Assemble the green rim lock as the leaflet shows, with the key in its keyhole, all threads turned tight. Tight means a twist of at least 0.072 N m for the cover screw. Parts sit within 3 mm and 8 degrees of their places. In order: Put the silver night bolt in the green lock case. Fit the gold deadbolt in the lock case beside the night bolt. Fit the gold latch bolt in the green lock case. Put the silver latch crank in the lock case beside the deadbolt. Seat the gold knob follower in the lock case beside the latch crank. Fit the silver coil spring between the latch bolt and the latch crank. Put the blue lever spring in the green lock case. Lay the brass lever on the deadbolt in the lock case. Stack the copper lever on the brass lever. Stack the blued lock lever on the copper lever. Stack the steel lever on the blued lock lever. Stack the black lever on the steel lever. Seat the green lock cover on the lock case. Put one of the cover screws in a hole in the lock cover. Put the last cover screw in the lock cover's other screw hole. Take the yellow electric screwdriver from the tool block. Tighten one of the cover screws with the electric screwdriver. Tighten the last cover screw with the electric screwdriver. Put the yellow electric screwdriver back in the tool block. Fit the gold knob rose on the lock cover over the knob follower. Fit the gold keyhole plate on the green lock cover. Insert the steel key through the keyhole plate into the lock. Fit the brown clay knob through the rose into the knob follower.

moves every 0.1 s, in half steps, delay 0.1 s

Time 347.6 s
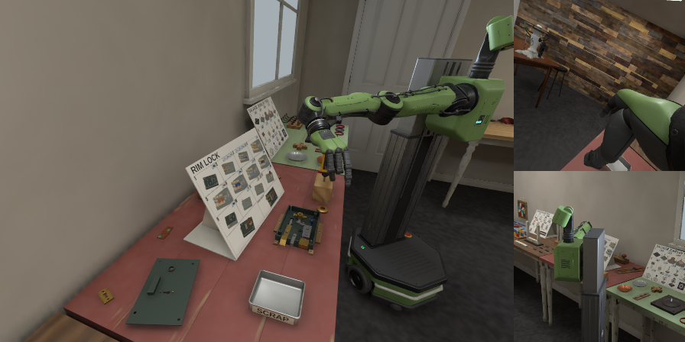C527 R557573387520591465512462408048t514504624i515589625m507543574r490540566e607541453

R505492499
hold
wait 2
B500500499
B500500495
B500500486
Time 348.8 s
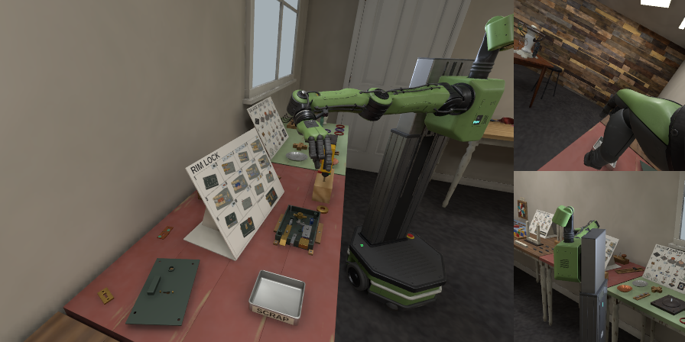C527 R543572407516591462503461408048t514504624i515589625m507543574r490540566e599541469

B501500429
R499500502 B501500424
B500500419
B500500417
R501498503500500500500 B501500415
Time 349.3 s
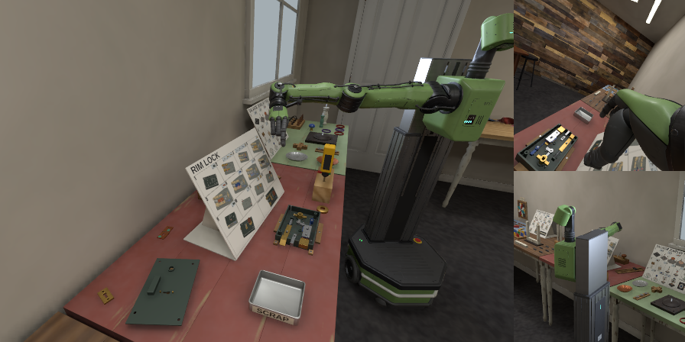C527 R519572457506591459478461411048t514504624i515589625m507543574r490540566e589541503

B501500415
B501500415
R500500500 B501500418
B501500422
B501500427
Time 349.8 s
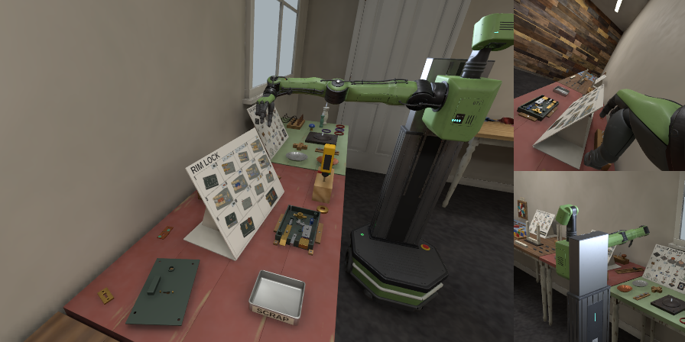C527 R510572524492591459451461422048t514504624i515589625m507543574r490540566e590541541

B501501434
R501498498 B501501442
R499498497 B501501451
B501501461
R499500495 B501501471
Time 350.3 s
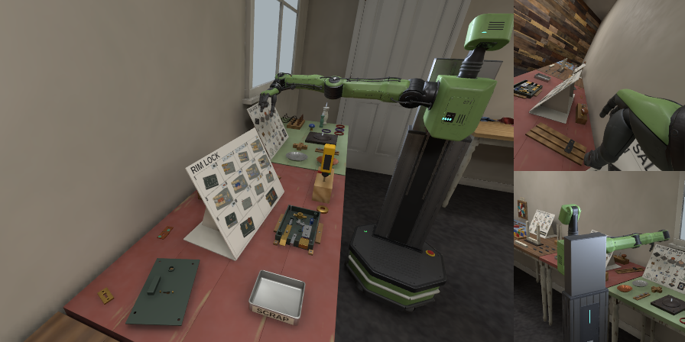C527 R514572562485591461437461433048t514504624i515589625m507543574r490540566e597541566

B500501481
B501501492
R499498497 B509501507
B524501523
R495500488 B540502534
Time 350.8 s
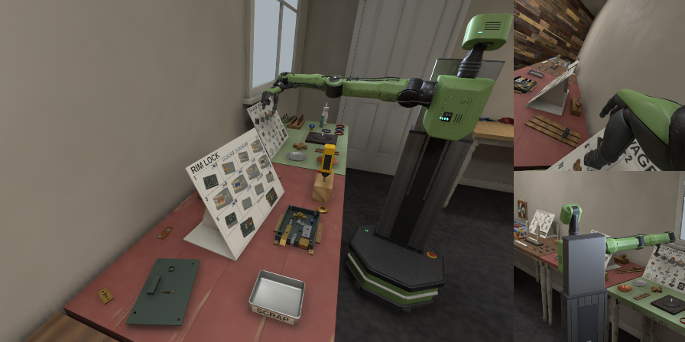C527 R514572565484591461436460434048t514504624i515589625m507543574r490540566e594541561

R495504485 B552502538
R499502490 B557502543
B555501541
B546501536
B532500525
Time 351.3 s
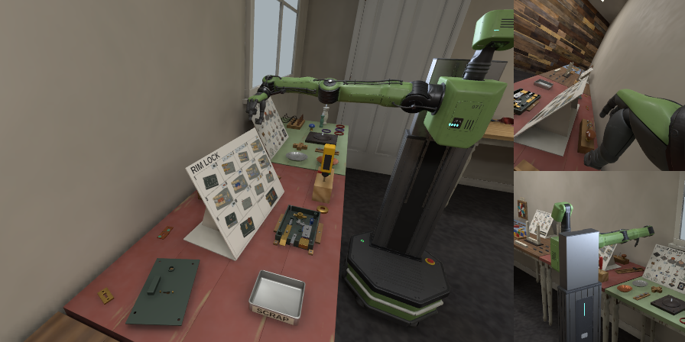C527 R496573501492591460449461423048t514504624i515589625m507543574r490540566e577540517

B515499510
R505496512
hold
hold
hold
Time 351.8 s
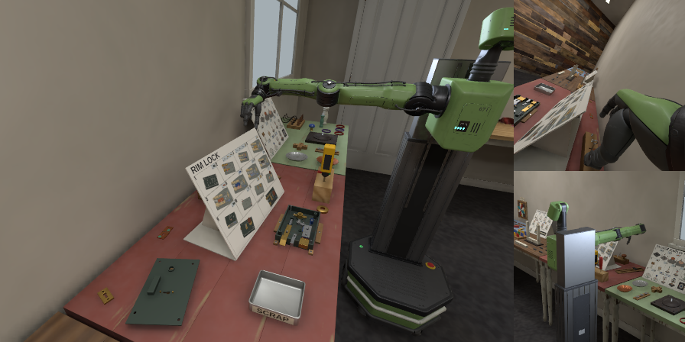C527 R495572497492591459450461423048t514504624i515589625m507543574r490540566e575540512

R499502495500500500500
hold
hold
hold
hold
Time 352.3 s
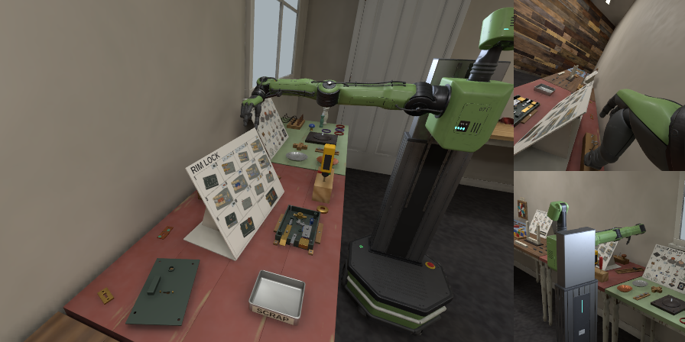C527 R494572495492591459450461423048t514504624i515589625m507543574r490540566e575541512

R499520506503502499500 B500500500
R497542517508504498500
R496570528515508497500
R494586535519510499500
R495598541522510499500
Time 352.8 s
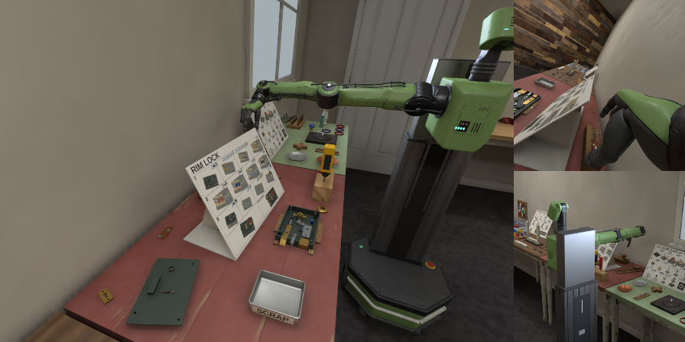C527 R494585500491594468446468422048t514504624i515589625m507543574r490540566e576545514

R497600545526512499500
R498600547528512500500
R497598549531512502500
R499594550533512503500
R500586548532510504500
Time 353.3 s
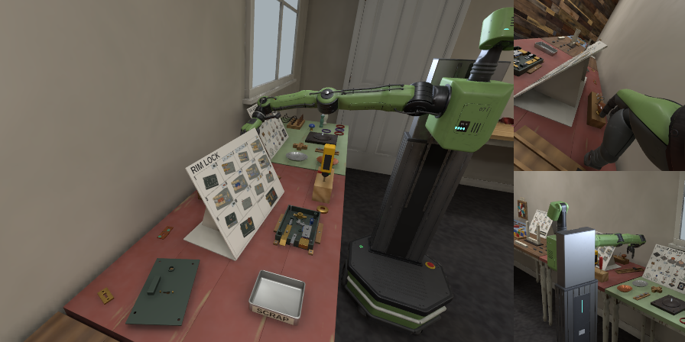C527 R493609512489599490439485422048t514504624i515589625m507543574r490540566e578550519

R503568539526508503500
R503548527519506504500
R501524514512502502500
hold
hold
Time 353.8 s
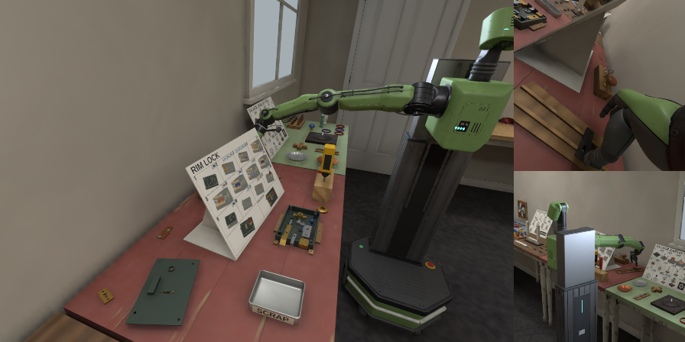C527 R493622520486599508435497424048t514504624i515589625m507543574r490540566e579551522

hold
hold
hold
R499498497
hold
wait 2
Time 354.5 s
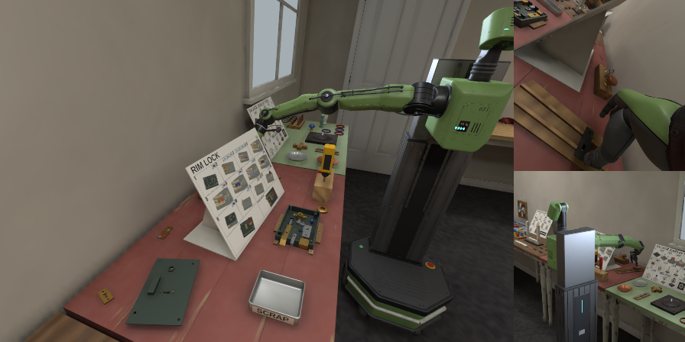C527 R493622520486599508435497424048t514504624i515589625m507543574r490540566e579551521

R501512505502500501500
R503524511504502505500
R503536511508502507500
R502536504507502508500
R503534502506502506500
R501524498504500505500
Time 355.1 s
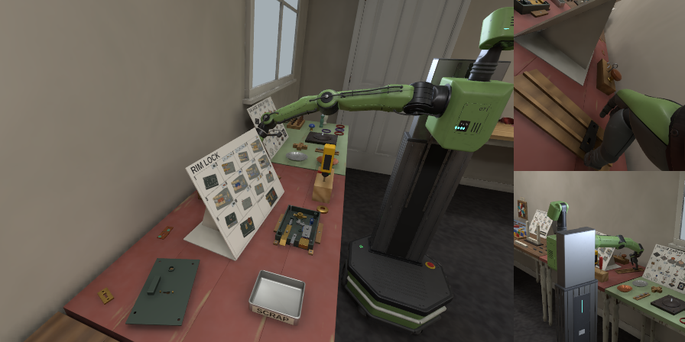C527 R493629521482598512434497425048t514504624i515589625m507543574r490540566e580553524

R500516500504500505500
R500510500
hold
hold
R501500498
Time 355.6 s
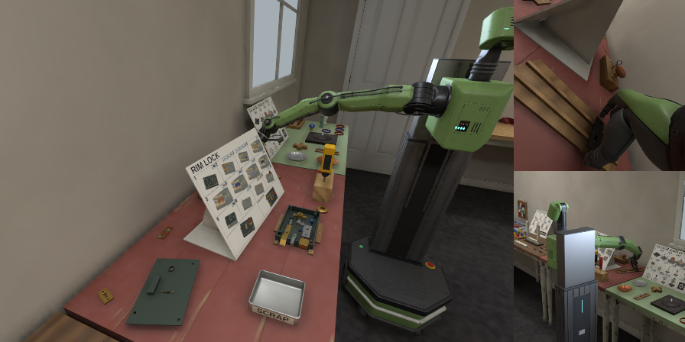C527 R493632521480597515434498425048t514504624i515589625m507543574r490540566e581553524

hold
hold
hold
R501500503
R501500503503500499500
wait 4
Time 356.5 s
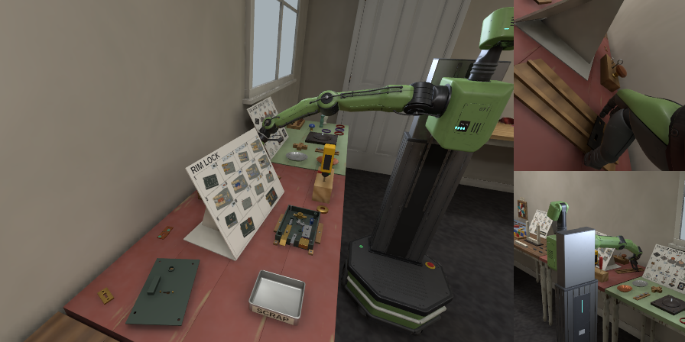C527 R494632522480597516434499425048t514504624i515589625m507543574r490540566e581553524

hold
Rt500505500i500495500
hold
Rt500505500i500495500
Rt500505500i500495500
Ri500495500
Rt500504500i500495500
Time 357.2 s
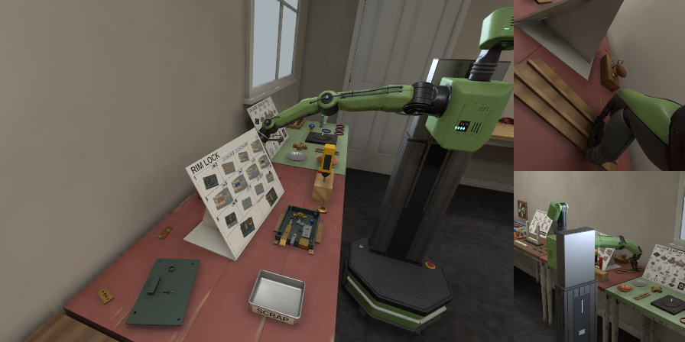C527 R494632522480597516434499425037t514510624i515582626m507543574r490540566e581553524

Rt500502500i500498500
Rt501506500i501494500m500500498r500500498
Rt501508500i501492500m500500497r500500497
Ri501492499m500500497r500500497
R502498501t501509499i501491499m500500497r500500497
R500494500499500497500m500500497r500500497
R500488500498500496500m500500497r500500497
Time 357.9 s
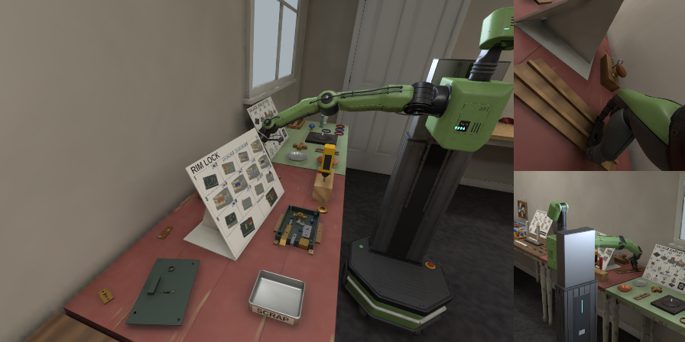C527 R494632522480597516434499425036t515511624i515581625m507543569r490540561e581553524

R500480500499498495500
R500474500499498495500m500500497r500501497
R498472499497500494500
R500478500499500495500m500500497
R500488500m500501497r500501499
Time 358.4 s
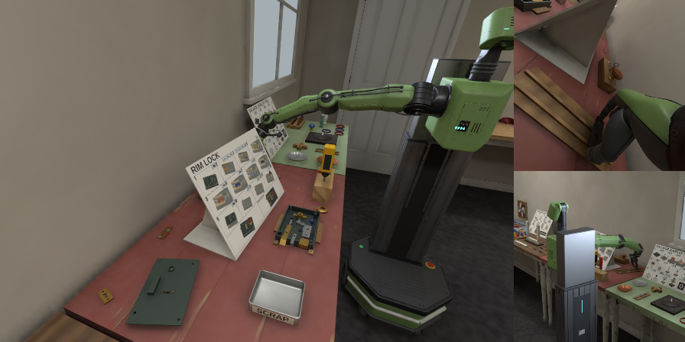C527 R494626522485598514435501424036t515511624i516581625m507543565r490541557e580551522

R500496500
hold
Rm500501499r499501499
R501498498
R499496497
R497494494497500501500
R494490490
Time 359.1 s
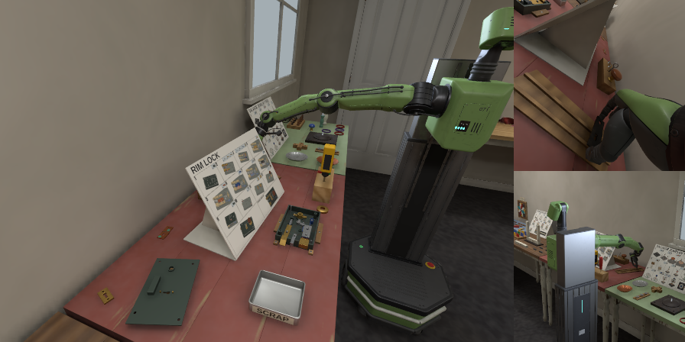C527 R493625521485598513435500424037t515511624i516581625m507545562r489543556e579550522

R491486483496498502500
R485476473498496503500
R477462455494494506500
R468444435491490508500
R466432423489488512500
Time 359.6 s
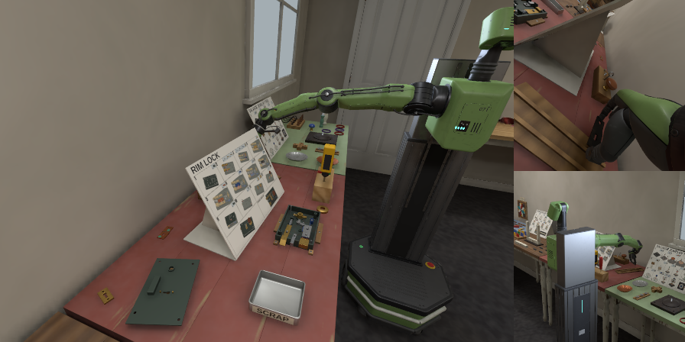C527 R488618512481598508438494422037t515511624i516581625m507545562r489543556e578548518

R466426418489488512500
R468424419489490512500
R471422421489490512500
R476418422489488512500
R478416421489488512500
